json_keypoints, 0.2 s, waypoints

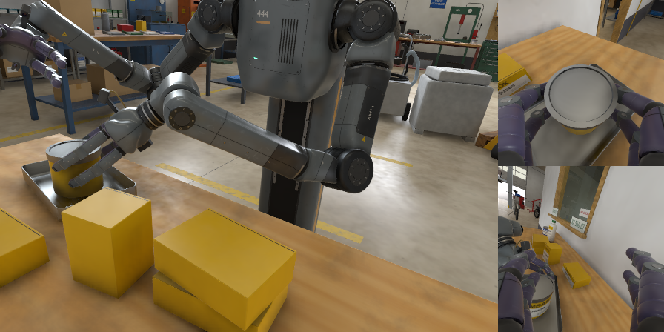R 632 -337 265, 56 83 -7, 79 -51 33, 151, tips 22 -87 176, 22 87 176, -22 87 176, -22 -87 176. L 600 -203 66, 49 -65 -58, -80 -60 0, 93, tips 22 56 176, 22 -56 176, -22 -55 176, -22 55 176. Camera 989 443 384, -79 -46 -41, -53 85 7
{"right": {"points": [564.8, -436.3, 273.7, 564.1, -293.5, 237.0, 700.0, -381.0, 293.7], "thumb": [22.1, -87.4, 176.0], "index": [22.1, 87.2, 176.1], "middle": [-22.1, 87.2, 176.1], "ring": [-22.1, -87.2, 176.1]}, "left": {"points": [541.6, -124.7, 136.3, 555.2, -236.5, 66.3, 645.4, -168.6, 66.4], "thumb": [22.4, 55.9, 175.5], "index": [22.1, -56.3, 176.4], "middle": [-22.1, -55.3, 176.3], "ring": [-22.1, 55.1, 176.1]}}

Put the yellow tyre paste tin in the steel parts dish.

{"right": {"points": [564.9, -436.2, 273.9, 564.3, -293.5, 237.1, 700.2, -381.0, 293.8]}, "left": {"points": [541.8, -124.6, 137.8, 553.2, -238.3, 68.2, 647.8, -167.1, 68.1], "thumb": [22.4, 59.5, 175.5], "index": [22.1, -59.7, 176.4], "middle": [-22.1, -58.7, 176.2], "ring": [-22.1, 58.6, 176.1]}}
